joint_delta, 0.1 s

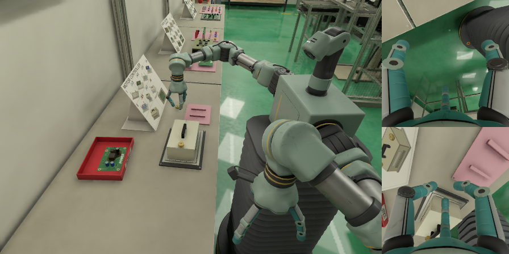R joints 100 63 -102 93 -118 105 9, 491 -415 118, -1 0 -100, -98 21 1, 38, tips 0 -27 146, 23 13 147, -23 13 146. L joints 148 77 -112 122 -119 147 -101, 299 396 311, 0 0 -100, 0 -100 0, 142, tips 0 82 147, 71 -41 147, -71 -41 147. Torso joints 360. Base. Camera 492 703 823, -5 -79 -61, -100 5 1

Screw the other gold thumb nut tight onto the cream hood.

R494531479415511475313501t500500500i500499500m500500500 B500500500
